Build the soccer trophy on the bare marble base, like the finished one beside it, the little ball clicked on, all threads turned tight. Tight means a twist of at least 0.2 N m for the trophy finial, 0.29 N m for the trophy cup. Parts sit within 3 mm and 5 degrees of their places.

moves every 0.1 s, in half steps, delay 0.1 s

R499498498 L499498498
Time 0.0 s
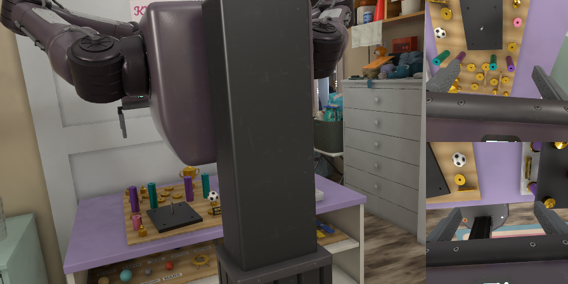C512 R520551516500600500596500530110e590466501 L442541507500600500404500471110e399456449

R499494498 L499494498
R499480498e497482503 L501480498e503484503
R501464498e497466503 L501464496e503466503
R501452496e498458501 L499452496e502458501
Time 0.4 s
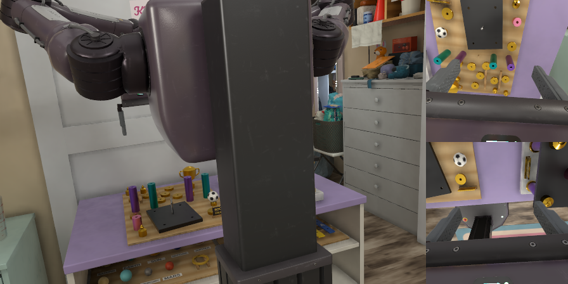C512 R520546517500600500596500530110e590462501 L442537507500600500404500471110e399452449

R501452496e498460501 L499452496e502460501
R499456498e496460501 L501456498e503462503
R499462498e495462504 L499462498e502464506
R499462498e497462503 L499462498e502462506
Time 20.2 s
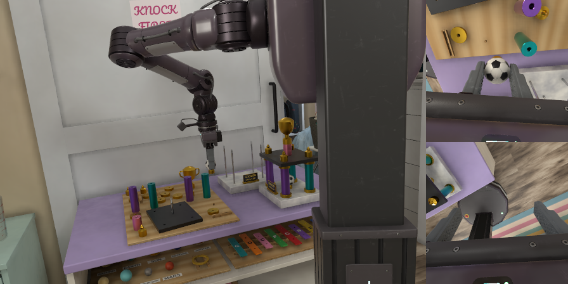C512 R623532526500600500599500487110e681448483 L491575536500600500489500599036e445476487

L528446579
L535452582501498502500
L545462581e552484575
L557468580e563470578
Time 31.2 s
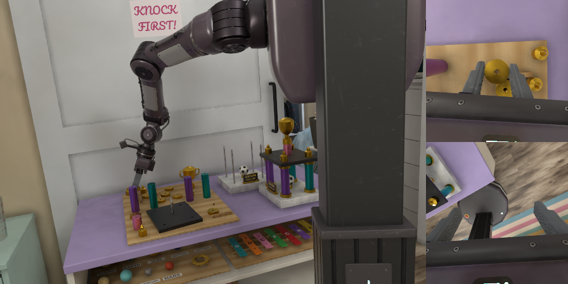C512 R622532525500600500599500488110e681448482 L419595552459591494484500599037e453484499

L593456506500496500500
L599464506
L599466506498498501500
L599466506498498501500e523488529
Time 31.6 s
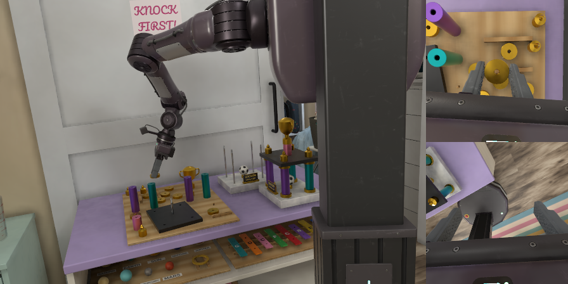C512 R623532526500600500599500487110e681448483 L440587554459591493483500598037e454480501

L599466504500496500500e529486536
L599466504500496500500e530490535
L599466504e535490538
L599468506500498500500e549476549
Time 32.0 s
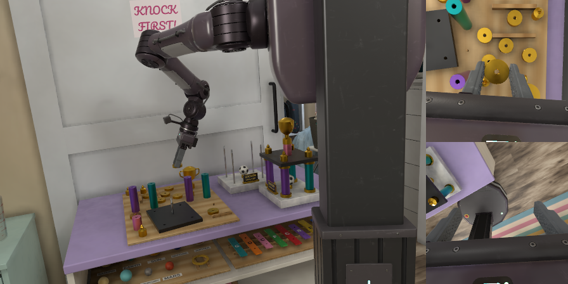C512 R623532526500600500599500487110e681448483 L462579556459591492481500598037e459477507

L599468506500496500500e556470553
Re497502505 L599466506e563466549
L597468504498498501500e569466547
L597466504500498500500e574464544
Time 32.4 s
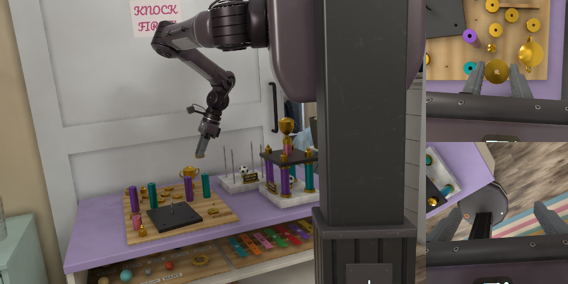C512 R623532526500600500599500487110e681448483 L484573557458590491479500598037e472470518

L597466504499496498500e581460540
L595468505e588456534
L586472505e584464527
L559492502
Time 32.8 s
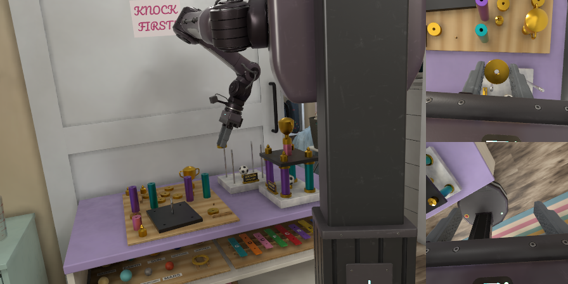C512 R623532526500600500599500487110e681448483 L505566559459591490477500597037e489460525

L529514500
L510516497500498500500
hold
hold
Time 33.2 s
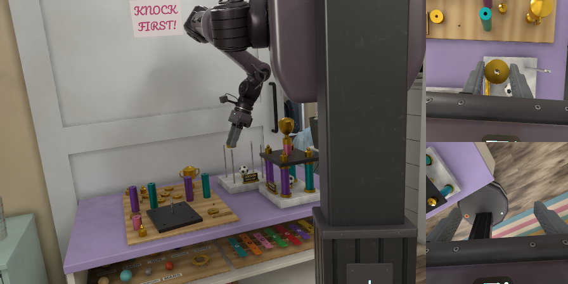C512 R623532526500600500599500487110e681448483 L509568559459591490476500597037e493462526

hold
L500504500
L498510501502502499500
L498510499
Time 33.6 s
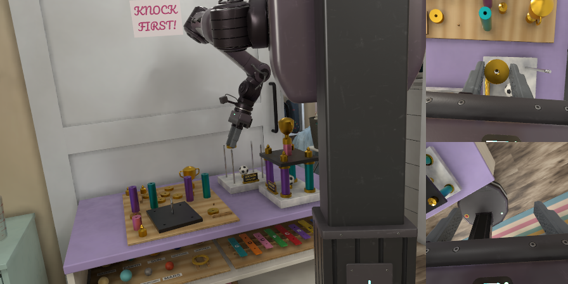C512 R623532525500600500599500487110e681448483 L509569560459591490477500597037e493462526

L498508499500500500500
L499508498
L499508496
L499506496
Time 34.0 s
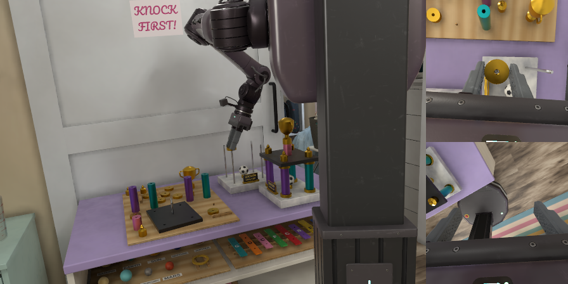C512 R623532526500600500599500487110e681448483 L509571560459591490477500597037e494464527

L499502498
hold
hold
L499524496
L499552498
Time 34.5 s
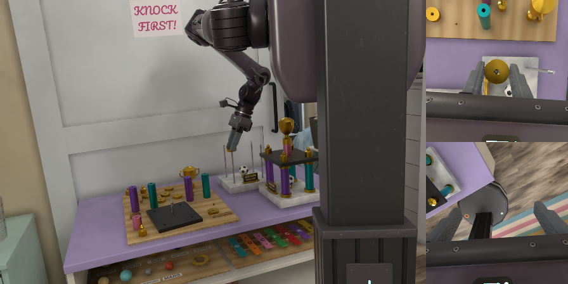C512 R623532526500600500599500487110e681448483 L509572560459591490477500597037e494465527

L498570499
L499578498
L499580498
L500576500
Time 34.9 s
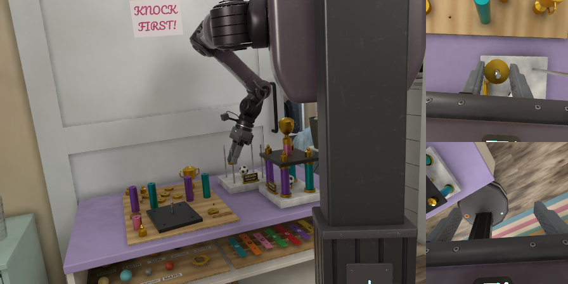C512 R623532526500600500599500487110e681448483 L509589560459591490476500597037e499477528

L499562498
L499548498e515546496
L499534498e509542495
L499522498
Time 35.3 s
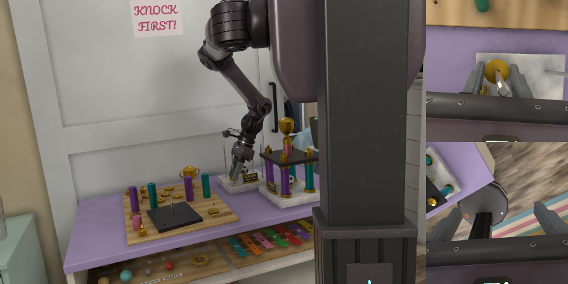C512 R623532525500600500599500487110e681448483 L509602560459591490477500597037e502487528

L499510498
hold
hold
L499498498500500500510
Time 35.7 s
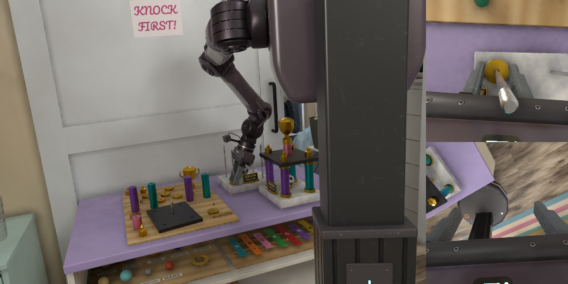C512 R623532526500600500599500487110e681448483 L509604560459591490477500597037e503489528

L499498498500500500509
hold
hold
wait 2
L497482497
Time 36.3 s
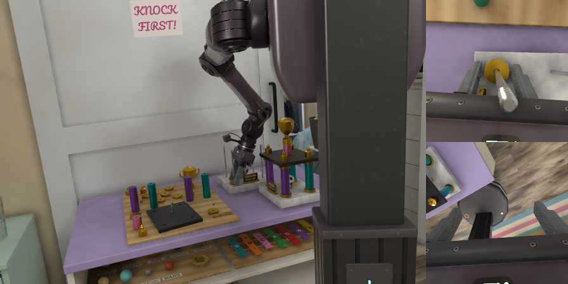C512 R623532526500600500599500487110e681448483 L509604560459591490477500597046e503489528

L497454497
L499426498
L499406498
L499398496
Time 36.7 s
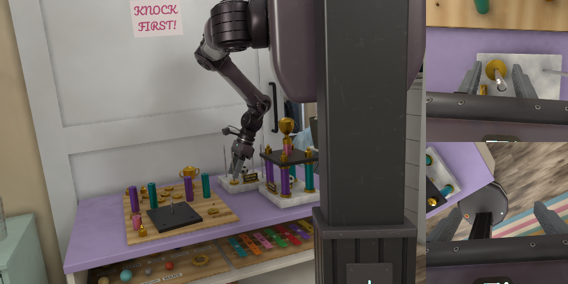C512 R623532526500600500599500487110e681448483 L509592560459591491477500597046e496479528

L499396496e484430496
L497402488500506500500e488422493
L489412476500516500500e479420485
L480448456498524501500e472438481
